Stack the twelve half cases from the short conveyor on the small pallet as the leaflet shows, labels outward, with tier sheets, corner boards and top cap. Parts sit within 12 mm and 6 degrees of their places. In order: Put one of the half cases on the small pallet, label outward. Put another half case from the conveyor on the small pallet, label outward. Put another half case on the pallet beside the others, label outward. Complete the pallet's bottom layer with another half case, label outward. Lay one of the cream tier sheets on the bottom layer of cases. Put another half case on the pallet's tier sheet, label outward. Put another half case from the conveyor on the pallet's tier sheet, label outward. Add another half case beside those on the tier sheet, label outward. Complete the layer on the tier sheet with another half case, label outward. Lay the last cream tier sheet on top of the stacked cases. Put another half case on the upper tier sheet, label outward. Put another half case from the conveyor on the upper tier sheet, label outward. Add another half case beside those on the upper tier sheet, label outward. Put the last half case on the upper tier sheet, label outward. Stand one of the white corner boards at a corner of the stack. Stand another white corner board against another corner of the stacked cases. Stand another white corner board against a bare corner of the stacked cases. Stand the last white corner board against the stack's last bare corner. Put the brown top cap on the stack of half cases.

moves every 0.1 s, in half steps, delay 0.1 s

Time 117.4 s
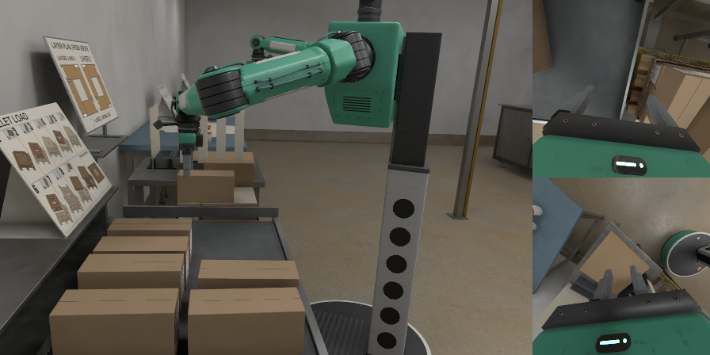C515 R486537800499600499585500447033e573491765 L438592569499600499489501599100e477520486

L480506372
L480506372e554466440
L479506369
L479506369
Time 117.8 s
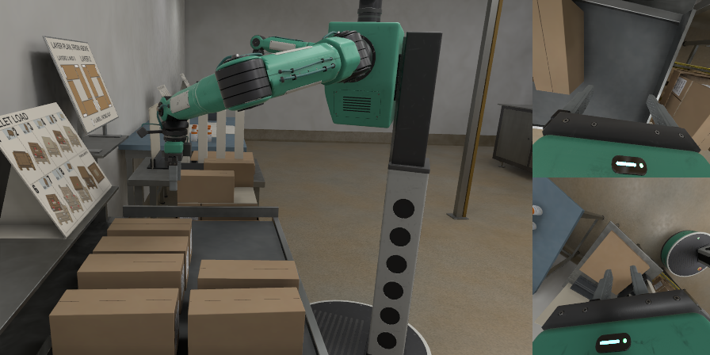C515 R486537800499600499585500447033e573491765 L433594541500600499489501599100e490513472

L480506372
L480506376
L483506390
L486504411
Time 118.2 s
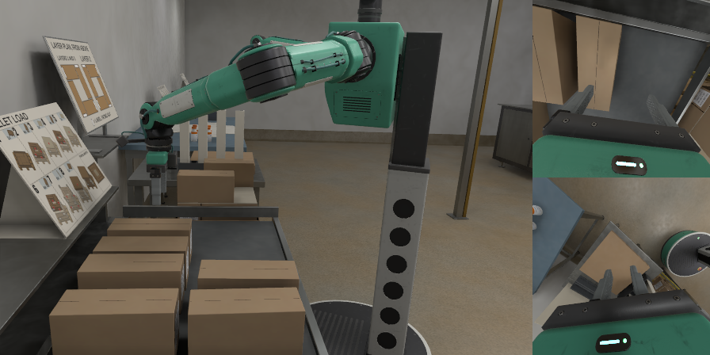C515 R486537800499600499585500447033e573491765 L429595518500600499489501599100e498509465

L491502436
L493500458
L497498481
L500498494
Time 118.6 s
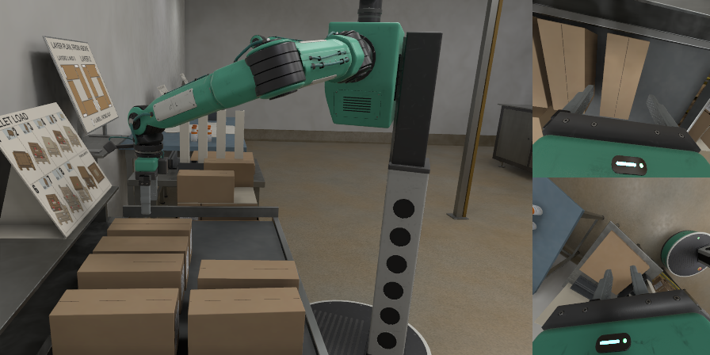C515 R486537800499600499585500447033e573491765 L427596505500600499489501599100e503507463

hold
hold
L504512500
L506526500
L506546502
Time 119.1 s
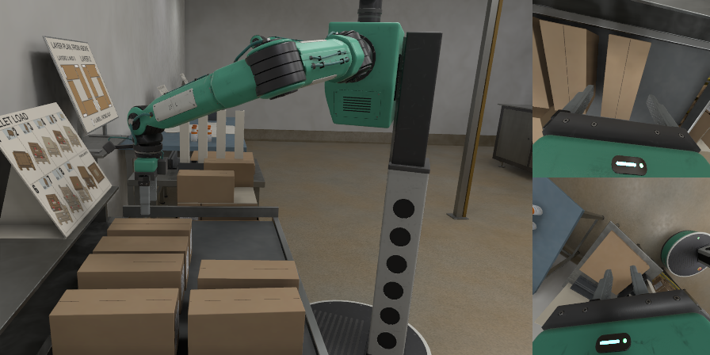C515 R486537800499600499585500447033e573491765 L427597505500600499489501599100e503507463

L506560502
L504564501501500498500
L503560499e478520517
L503544499e481512514
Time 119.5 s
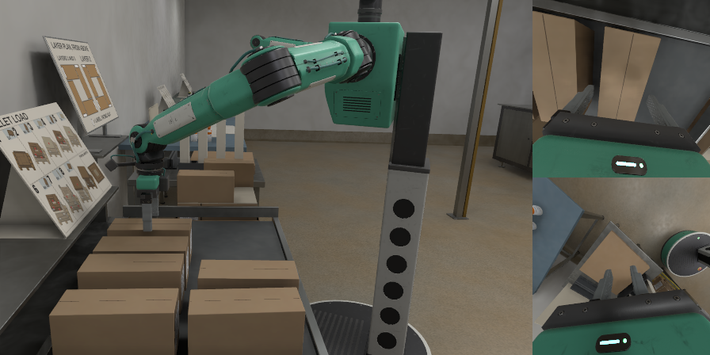C515 R486537800499600499585500447033e573491765 L428610506501600499489501599100e499512466

L503526499
L503512499
hold
L502498501
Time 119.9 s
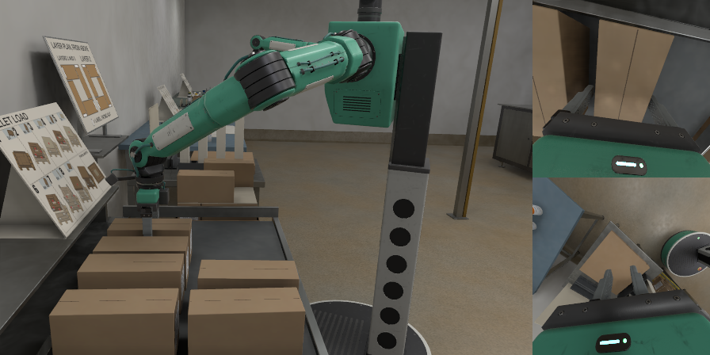C515 R486537800499600499585500447033e573491765 L428616505501600499489501599100e498513466

L502498501499500502467
hold
hold
hold
